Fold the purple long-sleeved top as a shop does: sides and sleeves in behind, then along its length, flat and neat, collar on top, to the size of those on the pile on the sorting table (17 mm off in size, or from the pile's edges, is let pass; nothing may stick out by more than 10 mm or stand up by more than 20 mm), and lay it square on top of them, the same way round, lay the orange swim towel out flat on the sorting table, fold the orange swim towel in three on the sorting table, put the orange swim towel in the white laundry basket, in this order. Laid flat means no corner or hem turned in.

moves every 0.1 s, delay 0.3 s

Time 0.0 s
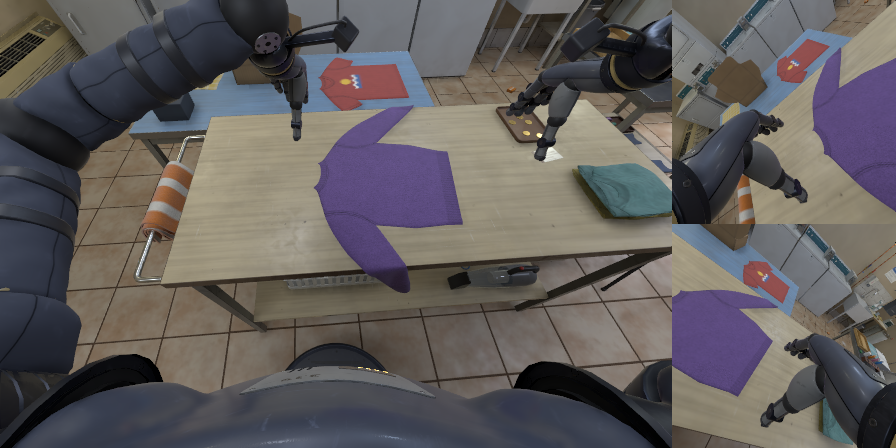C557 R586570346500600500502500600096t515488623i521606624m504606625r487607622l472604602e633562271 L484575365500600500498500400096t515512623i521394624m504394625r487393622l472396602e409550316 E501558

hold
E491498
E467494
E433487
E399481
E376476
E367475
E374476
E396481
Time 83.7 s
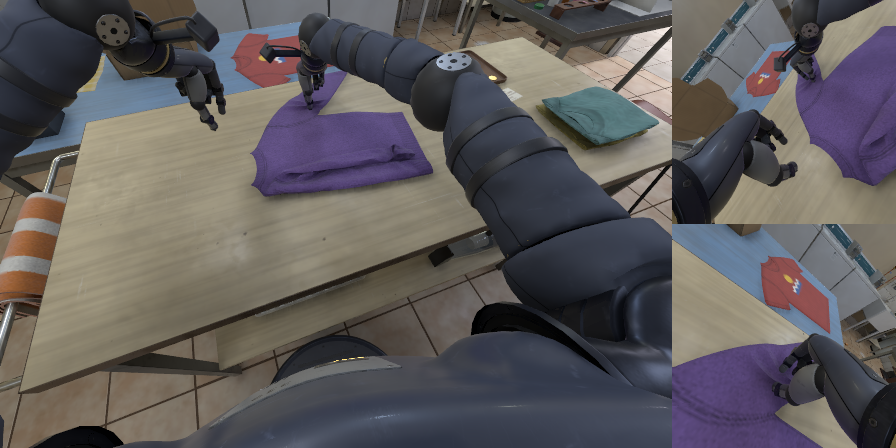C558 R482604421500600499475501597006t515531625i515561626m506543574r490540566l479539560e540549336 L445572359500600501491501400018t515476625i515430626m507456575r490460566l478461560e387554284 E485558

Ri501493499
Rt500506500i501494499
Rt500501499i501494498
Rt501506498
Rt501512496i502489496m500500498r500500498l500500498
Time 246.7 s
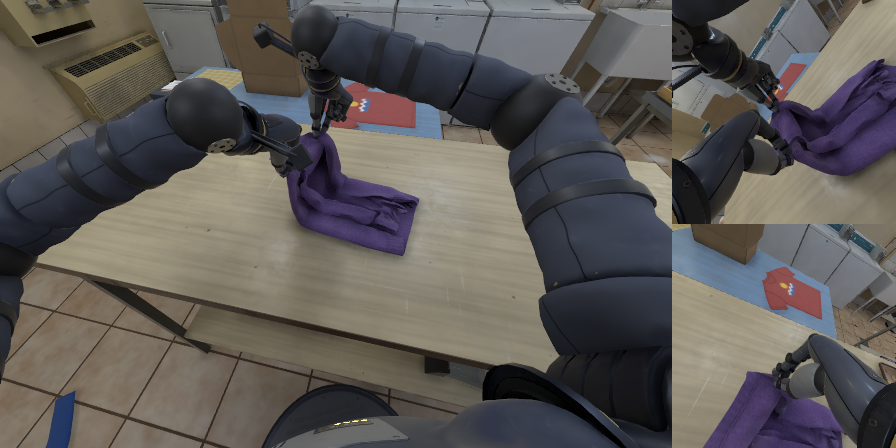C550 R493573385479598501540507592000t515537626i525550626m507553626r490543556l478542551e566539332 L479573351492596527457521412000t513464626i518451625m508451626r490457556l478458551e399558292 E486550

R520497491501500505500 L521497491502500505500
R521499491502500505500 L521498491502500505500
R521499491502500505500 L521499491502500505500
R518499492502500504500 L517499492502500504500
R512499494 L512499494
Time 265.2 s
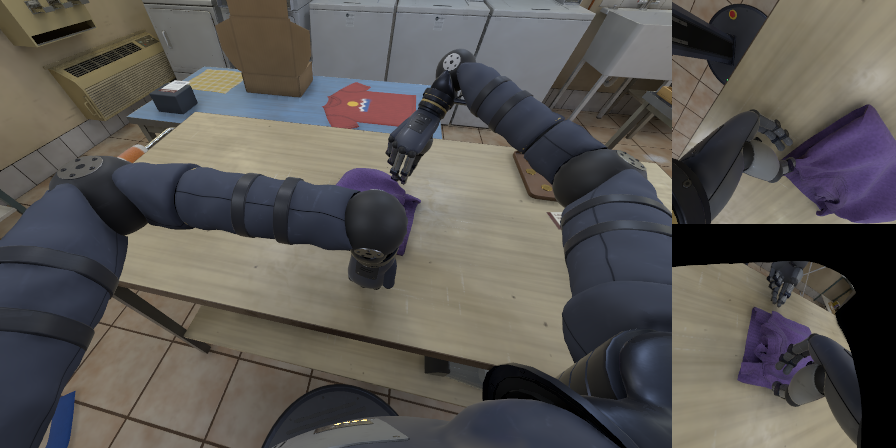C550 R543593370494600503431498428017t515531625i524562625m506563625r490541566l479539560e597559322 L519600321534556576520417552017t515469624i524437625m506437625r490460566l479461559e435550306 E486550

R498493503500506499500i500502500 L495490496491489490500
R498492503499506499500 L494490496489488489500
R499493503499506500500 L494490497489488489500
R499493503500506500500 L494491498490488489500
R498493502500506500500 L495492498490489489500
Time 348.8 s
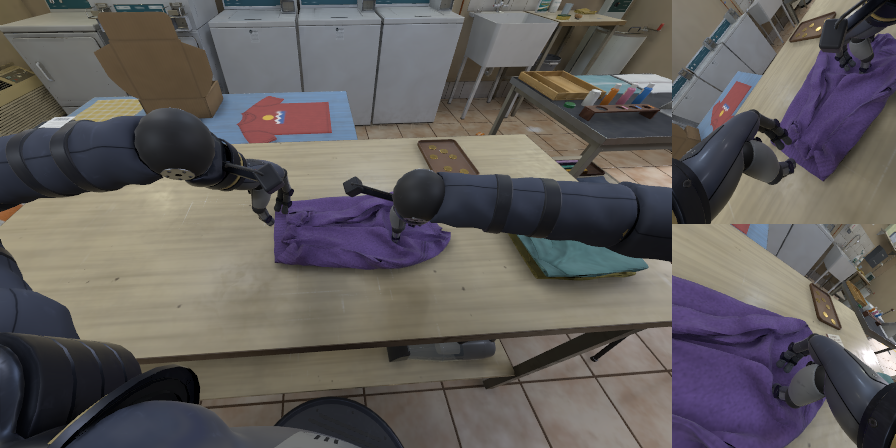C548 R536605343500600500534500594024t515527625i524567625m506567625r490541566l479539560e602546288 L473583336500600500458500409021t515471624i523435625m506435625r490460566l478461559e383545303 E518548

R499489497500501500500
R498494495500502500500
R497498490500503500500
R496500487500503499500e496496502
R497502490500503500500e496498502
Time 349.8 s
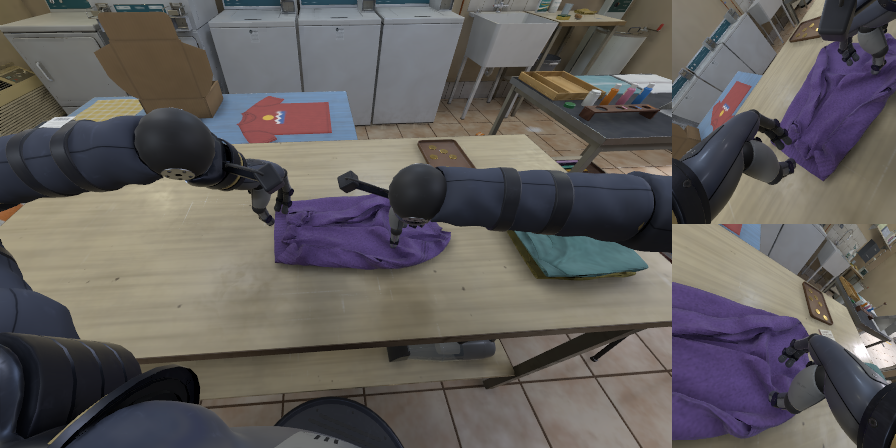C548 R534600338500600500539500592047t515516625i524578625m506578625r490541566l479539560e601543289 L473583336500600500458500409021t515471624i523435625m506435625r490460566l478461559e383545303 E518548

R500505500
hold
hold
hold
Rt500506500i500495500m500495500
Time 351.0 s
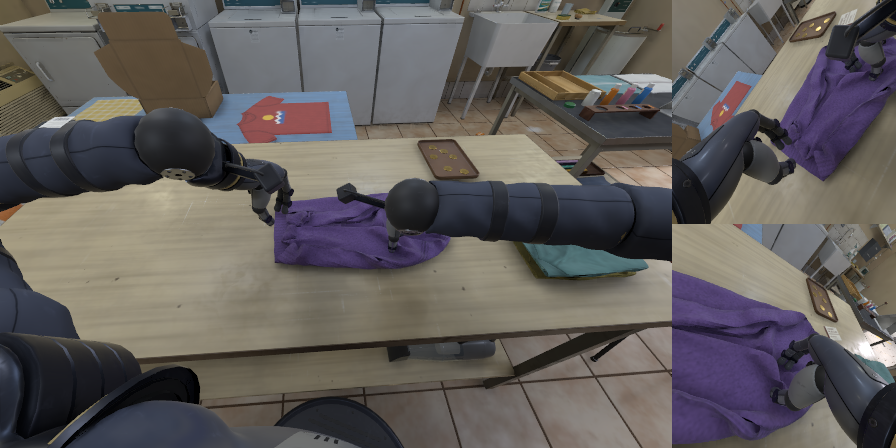C548 R534605338500600500539500592034t515522625i524572625m506571625r490541566l479539560e601546289 L473583336500600500458500409021t515471624i523435625m506435625r490460566l478461559e383545303 E518548

Rt500506499i500495500m500495500
Rt500505500i500495500m500495500
Ri500495500m500495500
Rt500504500i500495500m500495500
Rt500505500i500495500m500495500
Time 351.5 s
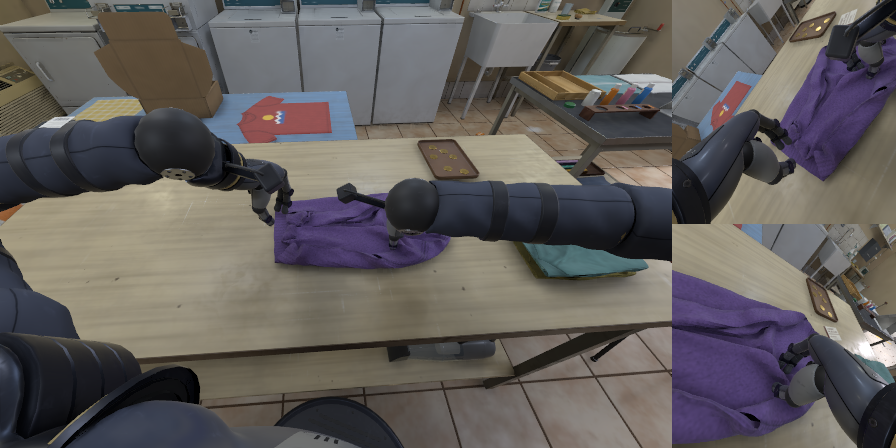C548 R534605338500600500539500592018t515530624i524564625m506563625r490541566l479539560e601546289 L473583336500600500458500409021t515471624i523435625m506435625r490460566l478461559e383545303 E518548

Rt500506500i500495500m500495500
Rt500505500i500495500m500495500
Rt500506500i500494500m500494500
Rt500507499i500494499m500494499
Rt500509499i500493498m500493499
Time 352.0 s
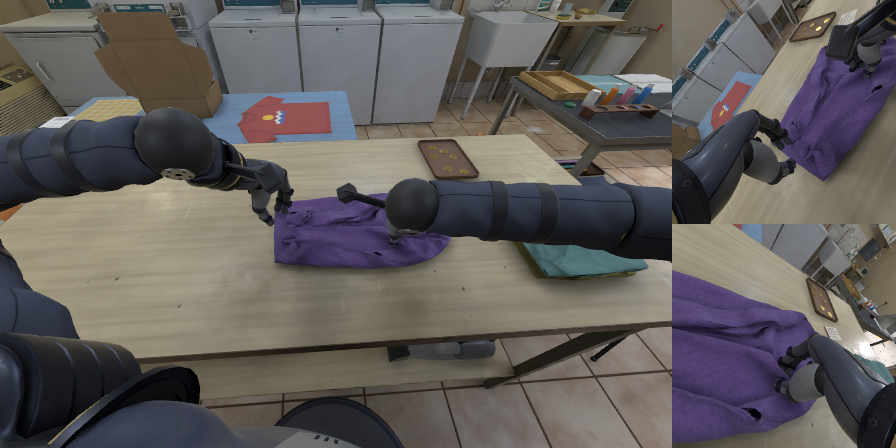C548 R534605338500600500539500592007t515535625i524557626m506557626r490541566l479539560e601546289 L473583336500600500458500409021t515471624i523435625m506435625r490460566l478461559e383545303 E518548

Rt501509497i499495498m499496498
Rt501518494i497492497m499492495r500500498l500500498
Rt502526490i496488496m498488493r500500497l501500497
Rt503528489i496487495m498487493
Rr500500497l501501497
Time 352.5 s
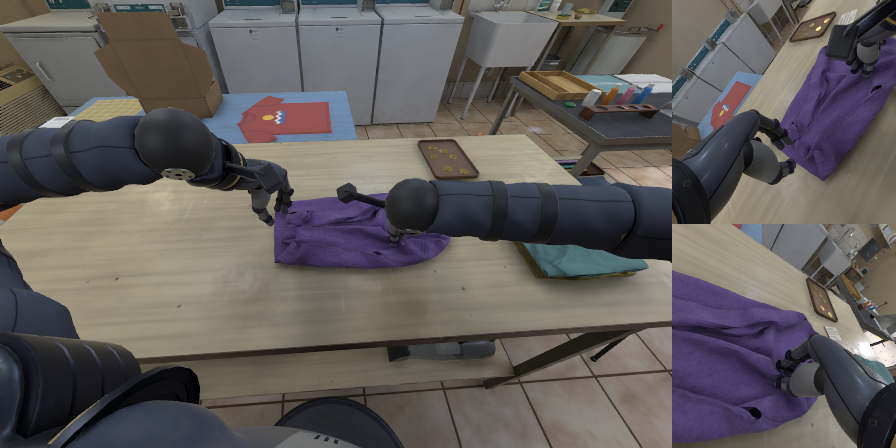C548 R534605338500600500539500592000t515537626i525552626m507552627r490541566l479539560e601546289 L473583336500600500458500409021t515471624i523435625m506435625r490460566l478461559e383545303 E518548

Rr500500497
Rl500500498
Rr500500497l500500498
Rl500500498
Rr500501497l500501498
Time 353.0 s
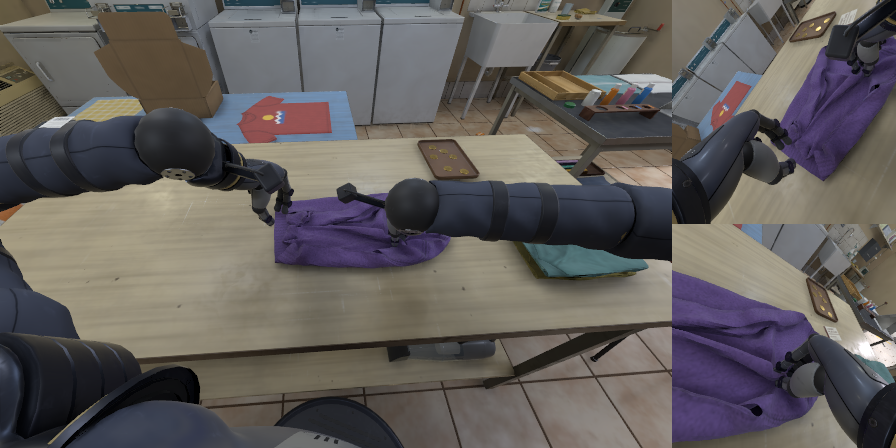C548 R534605338500600500539500592000t513539625i525550626m501551626r490541561l479540556e601546289 L473583336500600500458500409021t515471624i523435625m506435625r490460566l478461559e383545303 E518548

Rl500501498
hold
Rr499501499l500501499
Rl500501499
hold
Rr500501499
hold
Rr500501499
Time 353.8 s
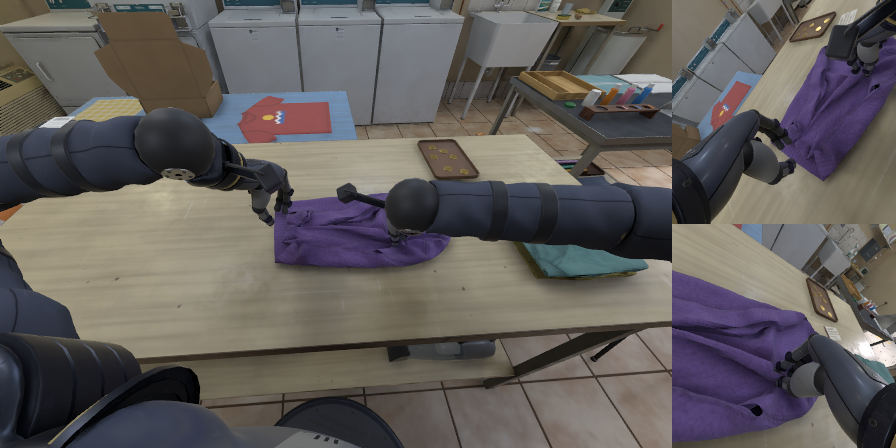C548 R534605338500600500539500592000t513539625i525550626m501551626r490542556l478542551e601546289 L473583336500600500458500409021t515471624i523435625m506435625r490460566l478461559e383545303 E518548

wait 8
R501497500
R502493501
R502490503
R503490504
R504492505500501500500
R506494507
R507496509500502500500
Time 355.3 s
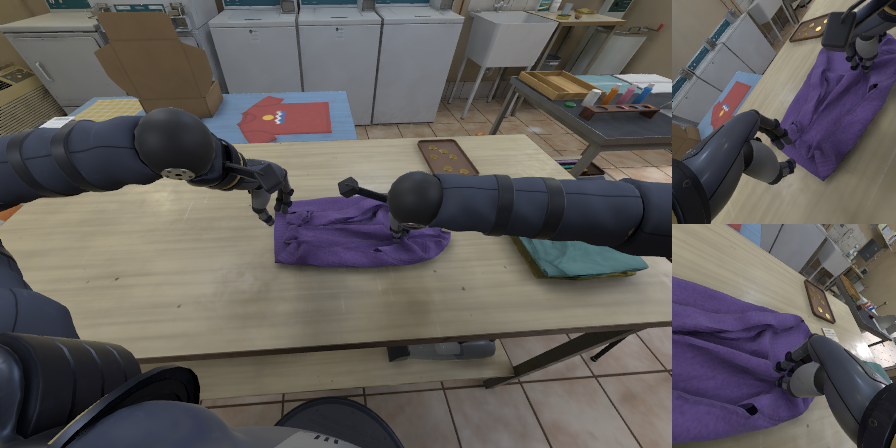C548 R535602339500600500540500592000t513539625i525550626m501551626r490543556l478542551e601545289 L473583336500600500458500409021t515471624i523435625m506435625r490460566l478461559e383545303 E518548

R508497510
R507498509500501500500
R506499507501501500500
hold
R501500501
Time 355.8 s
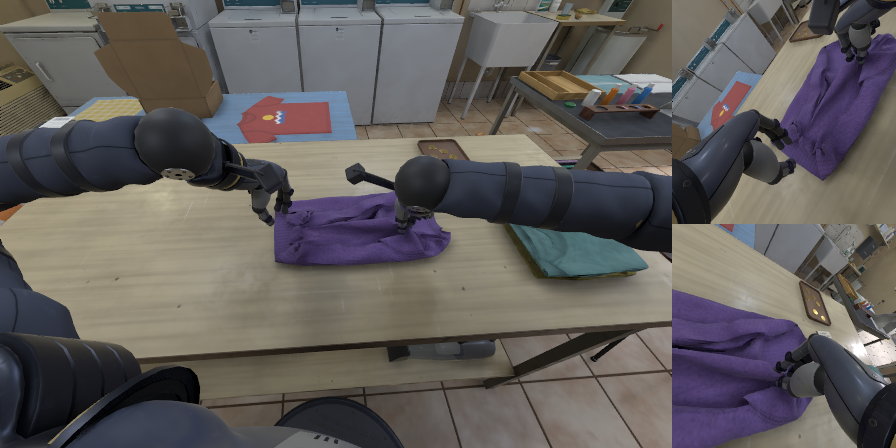C548 R538600343500600500542500591000t513539625i525550626m501551626r490543556l478542551e602544288 L473583336500600500458500409021t515471624i523435625m506435625r490460566l478461559e383545303 E518548

hold
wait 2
R501500502
R501500505e500498500
R502500508499499500500e500498500
R503500510e500498500
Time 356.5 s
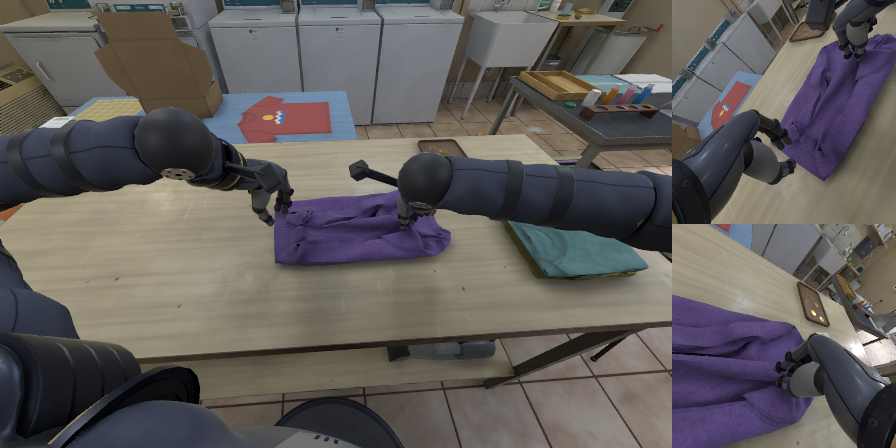C548 R539600345500600501542499591000t513539625i525550626m501551626r490543556l478542551e602544288 L473583336500600500458500409021t515471624i523435625m506435625r490460566l478461559e383545303 E518548

R503501510500499500500
R503501509501498500500
R502501507502498500500
R502502506504498499500
R501505504506497498500
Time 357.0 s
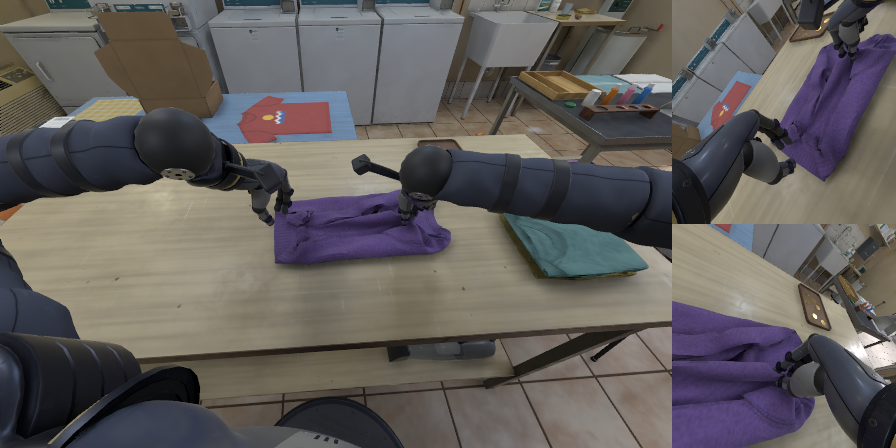C548 R541600349500600500541500591000t513539625i525550626m501551626r490543556l478542551e602543288 L473583336500600500458500409021t515471624i523435625m506435625r490460566l478461559e383545303 E518548

R501508503508497497500
R501508502507497497500
R500506501505498498500
R500503501503499499500
hold
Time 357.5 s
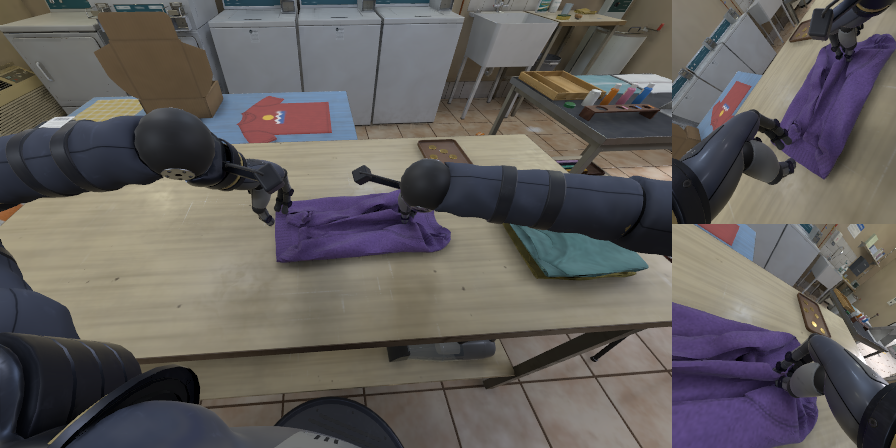C548 R541603352503599510536490593000t513539625i525550626m501551626r490543556l478542551e603545288 L473583336500600500458500409021t515471624i523435625m506435625r490460566l478461559e383545303 E518548

hold
hold
R501500501t504522491i496492496m504490494r500500501
R502500502t503509496i498501499m504499497r500499504l501499503
R502500503t502494499i499510500m504510499r500498508l501498507
R501500503t501488500i499512500m501513500r500499506l500498505
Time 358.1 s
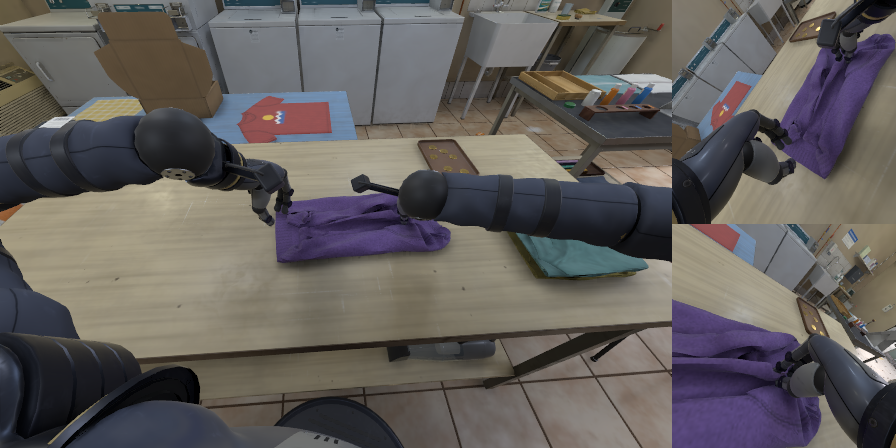C548 R541604353505599513534486593000t513539625i525550626m501551626r490543556l478542551e603546288 L473583336500600500458500409021t515471624i523435625m506435625r490460566l478461559e383545303 E518548

R501500503t501486500i499514499m501513500
R501500503t500491500i499508500m501507500r500500502l500500502
R501500503t500497500i500503500m500502500r500500502
R500500502
R500500501t500501500r500499501l500500501
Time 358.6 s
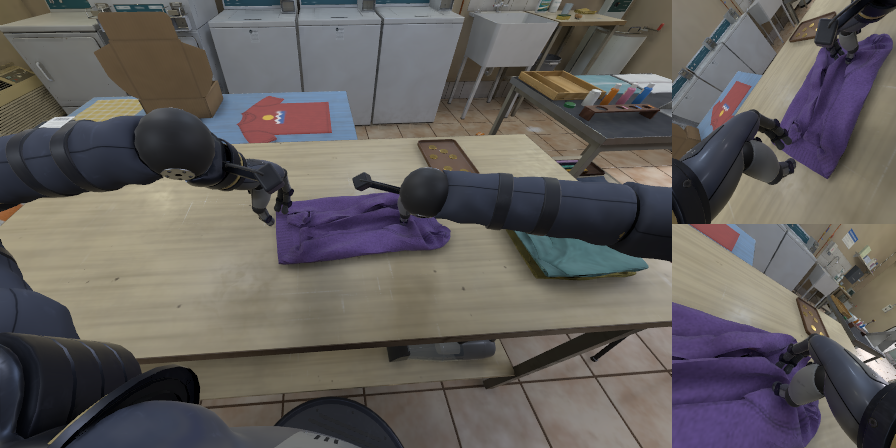C548 R542604354505599513534486593018t515530625i524563625m506564625r490541563l478540557e603546288 L473583336500600500458500409021t515471624i523435625m506435625r490460566l478461559e383545303 E518548

Rr500499501
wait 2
R500497500499500500500
R501494500
R501491500498500500500
R501490500498500501500e500491499
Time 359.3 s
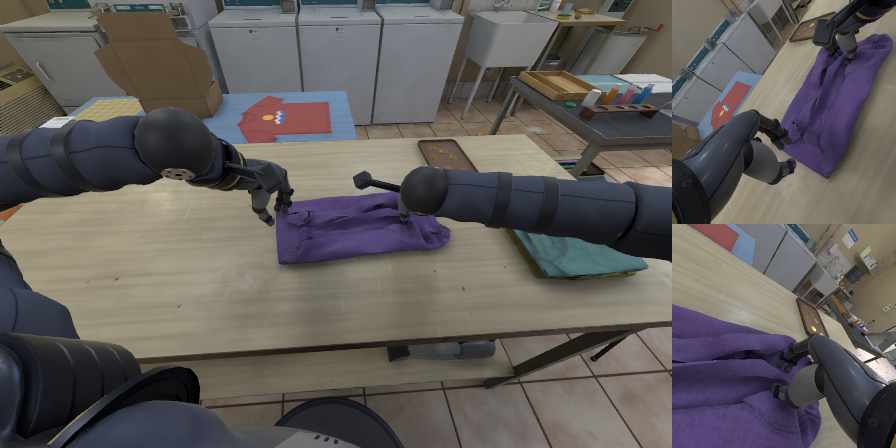C548 R542604355505599513534486593023t515528624i524566625m506566625r490540566l478540559e603546288 L473583336500600500458500409021t515471624i523435625m506435625r490460566l478461559e383545303 E518548

R500488500498500501500
R501489500498500501500
R501491500
R501494500499500500500
R500497500499500500500
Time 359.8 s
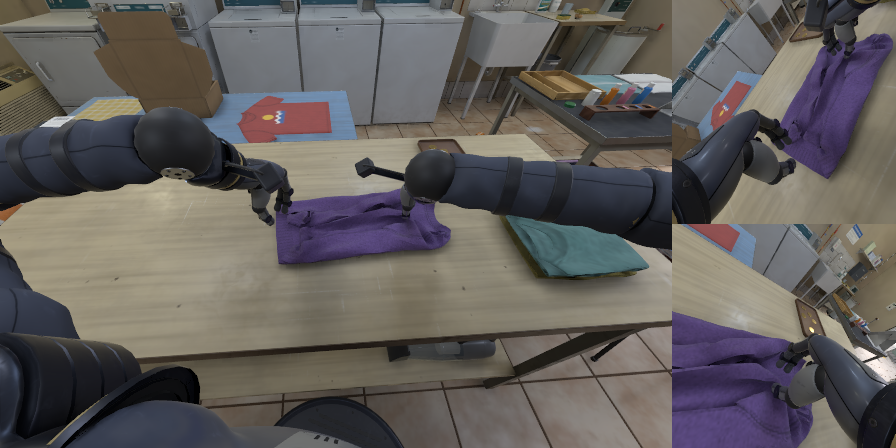C548 R543598355504599509534490593023t515528624i524566625m506566625r490540566l478540559e603543287 L473583336500600500458500409021t515471624i523435625m506435625r490460566l478461559e383545303 E518548

hold
hold
hold
R503494498498496501500
R508488497496492501500
R514483495495489501500
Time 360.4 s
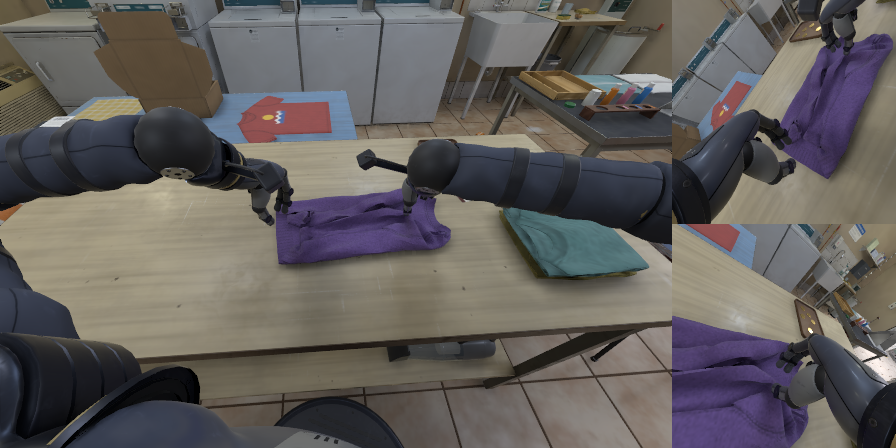C548 R543596355503600508535491593023t515528624i524566625m506566625r490540566l478540559e603542287 L473583336500600500458500409021t515471624i523435625m506435625r490460566l478461559e383545303 E518548

R517483492494487502500
R520487490496484502500
R522492490499483501500
R525495489500483500500e526501473
R527496488500483500500e525500471
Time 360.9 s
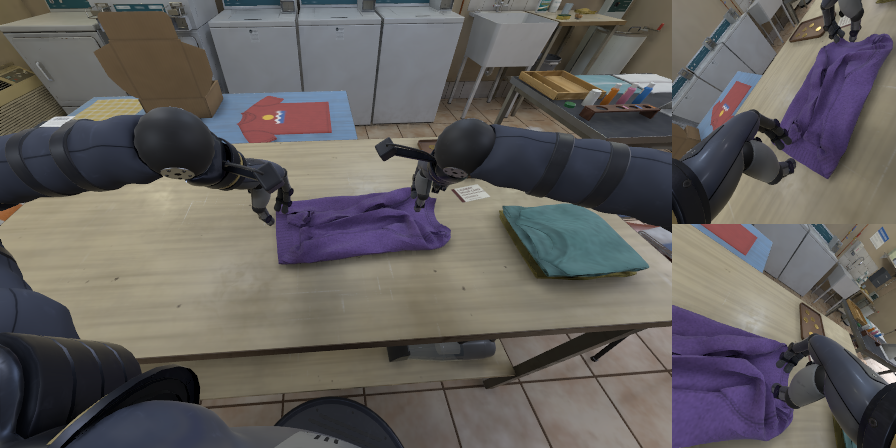C548 R548590353501600501520499598023t515528624i524566625m506566625r490540566l478540559e610539282 L473583336500600500458500409021t515471624i523435625m506435625r490460566l478461559e383545303 E518548

R530496487500483500500
R530498486500484500500
R525499489499487500500
R518500492499491500500
R510499496500495500500
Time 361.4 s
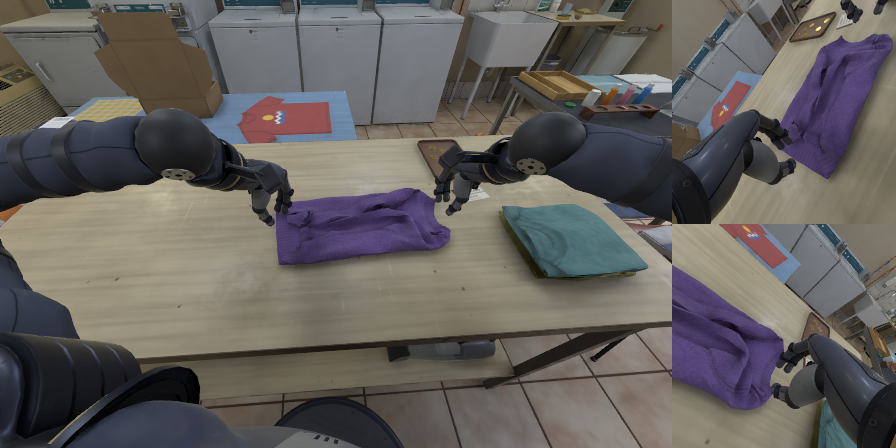C548 R561588346500600500489500599023t515528624i524566625m506566625r490540566l478540559e624540267 L473583336500600500458500409021t515471624i523435625m506435625r490460566l478461559e383545303 E518548

hold
hold
hold
R500500500500496500500t500498500i500502500m500502500 L501501500501503499500
R499500499500492500500 L502502499501507499500
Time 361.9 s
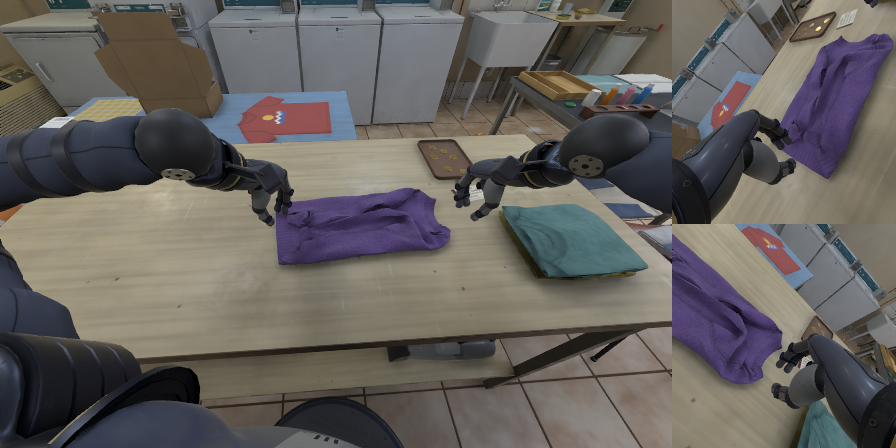C548 R569587343500600500474500597023t515528624i524566625m506566625r490540566l478540559e629542258 L473583336500600500458500409021t515471624i523435625m506435625r490460566l478461559e383545303 E518548

R499501499499488499500 L503503498501510498500
R499501499499485499500 L504504499501512497500
R498502499500483499500 L504505499501513497500
R498502498500483499500 L504506498501513498500
R498502498499483499500 L504505498501513498500
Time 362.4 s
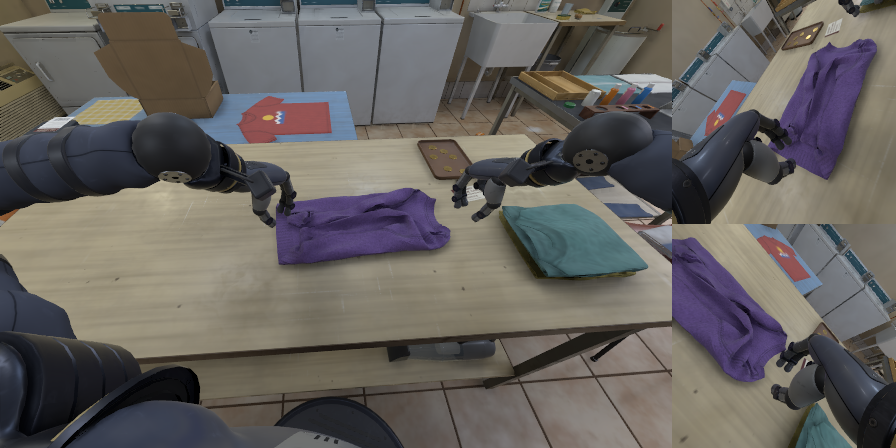C548 R569587342501600499461501592027t515526624i524568625m506568625r490540566l478540559e629543258 L474584335502600501448502415021t515471624i523435625m506435625r490460566l478461559e381546301 E518548

R498503498499483499500e498502504 L504506498501513497500
R498504498499483499500 L503506499501514497500
R498504498500483499500 L503506499501514497500
R498504498500483499500 L504506498501513497500
R498504498499483499500 L504506498501513497500
